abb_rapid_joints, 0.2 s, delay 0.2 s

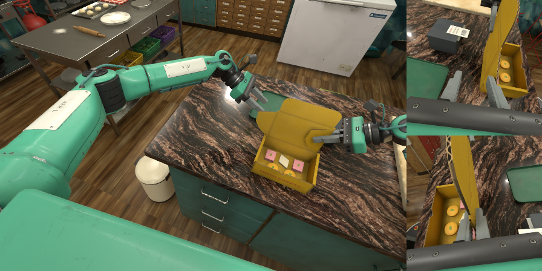R joints 39 48 -38 92 -75 68 -62, 621 -223 1063, 11 81 -57, 99 -14 0, 7. L joints 76 23 -85 67 -50 57 -72, 695 -29 1091, -11 -82 -56, -99 13 0, 44. Torso joints 785. Base. Head 17 51. Camera 130 20 1570, 60 18 -78, 29 -96 0
T_ROB_R: MoveAbsJ [38.8,47.9,-38.1,91.9,-74.7,68.5,-61.7], vmax, fine, tool0;
T_ROB_R: g_MoveTo 6.8;
T_ROB_L: MoveAbsJ [75.6,22.6,-84.8,66.9,-50.0,56.7,-72.5], vmax, fine, tool0;
T_ROB_L: g_MoveTo 44.0;
Set_torso [784.7];
Set_base [0.0,0.0,0.0];
Set_head [16.7,50.8];

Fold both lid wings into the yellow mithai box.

T_ROB_R: MoveAbsJ [38.7,47.9,-38.0,91.9,-74.7,68.4,-61.8], vmax, fine, tool0;
T_ROB_R: g_MoveTo 0.0;
T_ROB_L: MoveAbsJ [73.2,26.1,-86.3,75.2,-52.7,51.3,-70.3], vmax, fine, tool0;
